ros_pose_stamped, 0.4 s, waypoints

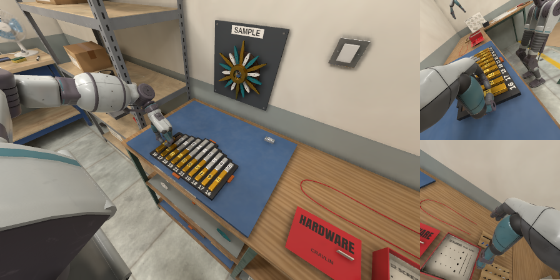R 557 -414 319, 0 0 -100, 100 0 0, 119, tips 21 -14 152, 30 130 154, 6 130 155. L 462 573 46, -11 -13 -99, -6 99 -12, 5, tips 24 -40 134, 27 -74 136, 9 -56 78. Base. Head 39 44. Camera 168 51 619, 56 45 -70, 63 -78 0
right_pose: {position: {x: 0.5570, y: -0.4142, z: 0.3192}, orientation: {x: 0.707, y: 0.707, z: 0.000, w: 0.000}}
right_gripper: {position: 0.1190}
right_thumb: {thumb_x: 0.0213, thumb_y: -0.0136, thumb_z: 0.1519}
right_index: {index_x: 0.0300, index_y: 0.1296, index_z: 0.1536}
right_middle: {middle_x: 0.0057, middle_y: 0.1303, middle_z: 0.1545}
left_pose: {position: {x: 0.4616, y: 0.5731, z: 0.0460}, orientation: {x: 0.024, y: -0.996, z: 0.062, w: 0.057}}
left_gripper: {position: 0.0050}
left_thumb: {thumb_x: 0.0244, thumb_y: -0.0400, thumb_z: 0.1337}
left_index: {index_x: 0.0269, index_y: -0.0745, index_z: 0.1359}
left_middle: {middle_x: 0.0088, middle_y: -0.0563, middle_z: 0.0784}
base: {forward: 0.0000, left: 0.0000, turn_left: 0.000}
head: {pan: 0.678, tilt: 0.774}

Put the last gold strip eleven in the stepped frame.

right_pose: {position: {x: 0.5564, y: -0.4142, z: 0.3195}, orientation: {x: 0.707, y: 0.707, z: 0.000, w: 0.000}}
left_pose: {position: {x: 0.4615, y: 0.5729, z: 0.0378}, orientation: {x: 0.023, y: -0.996, z: 0.062, w: 0.059}}
left_gripper: {position: 0.0000}
left_thumb: {thumb_x: 0.0252, thumb_y: -0.0455, thumb_z: 0.1315}
left_index: {index_x: 0.0278, index_y: -0.0689, index_z: 0.1334}
left_middle: {middle_x: 0.0088, middle_y: -0.0563, middle_z: 0.0783}
base: {forward: -0.0001, left: 0.0002, turn_left: 0.000}
